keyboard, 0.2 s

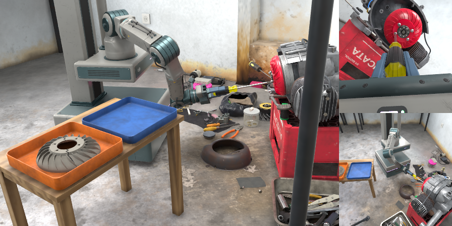R 216 620 1572, 97 -19 -13, -23 -77 -59, 31. Base. Camera 952, -2 42 91, 100 6 0

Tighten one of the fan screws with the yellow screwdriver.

> d2 r2 s3 x10
